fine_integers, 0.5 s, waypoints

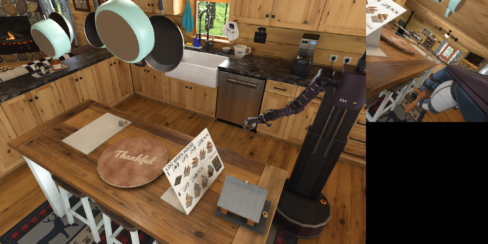R 290 -522 1047, 23 -35 -91, 22 -89 40, 10, tips 13 29 105, 21 51 105, 5 51 105, -8 35 49, -18 34 45. Base. Camera 1651 -249 2043, -71 -41 -58, -49 87 -1
29039,-52159,104742,27142,3686,2638,981,1277,2863,10511,2079,5112,10518,543,5097,10540,-816,3532,4914,-1799,3387,4493,0,0,0

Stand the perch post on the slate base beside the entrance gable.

29319,-51994,104777,27127,3702,2611,0,1352,3666,10201,2003,4780,10415,517,4735,10363,-819,3542,4893,-1776,3390,4491,1868,1825,-70
